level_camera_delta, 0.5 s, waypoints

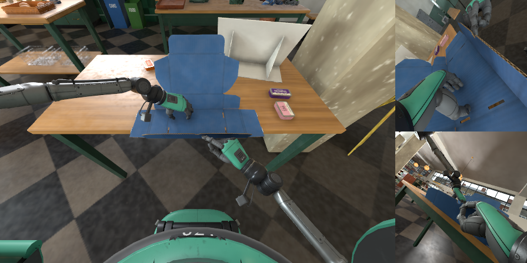R 56 456 251, -58 60 55, -39 -80 46, 0, tips 33 78 95, 29 104 124, 5 40 64, -10 37 58, -22 37 55. L -79 445 400, 0 97 24, -100 2 -7, 48, tips 15 -16 124, 20 -81 126, 4 -79 126, -12 -80 121, -28 -82 109. Base. Head 0 46. Camera 1263, 0 81 58, 100 0 0

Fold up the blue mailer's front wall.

R506492539486493476500t500500500i500517492m500500500r500500500l499500501 L498510498499499501505t501504501i503498500m500501500 B500500500
